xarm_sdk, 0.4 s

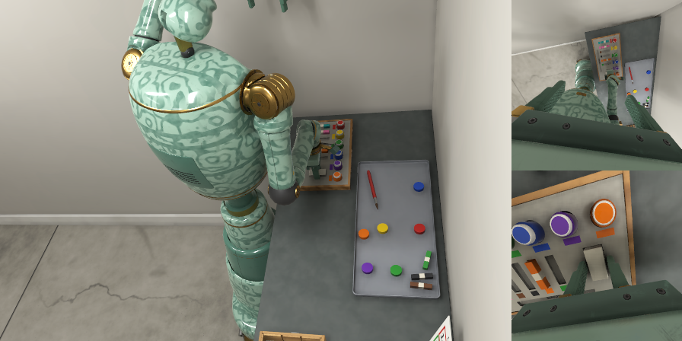R 239 -183 32, 1 0 -100, -91 -41 -1, 37. L 345 -47 637, 0 0 -100, 0 -100 0, 110. Base. Camera -741 -917 1390, 48 51 -72, 53 -82 -23
right.set_servo_cartesian([239.3, -183.3, 32.4, -179.6, -0.5, -65.9])
right.set_gripper_position(285)
left.set_servo_cartesian([345.1, -47.5, 637.2, 180.0, 0.1, 0.0])
left.set_gripper_position(850)
base.move(0.0, 0.0, 0.0)

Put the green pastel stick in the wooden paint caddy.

right.set_servo_cartesian([231.7, -201.2, 52.9, -179.8, -1.1, -66.4])
right.set_gripper_position(548)
left.set_servo_cartesian([345.2, -47.5, 637.2, 180.0, 0.1, 0.0])
base.move(0.0, 0.1, 0.0)
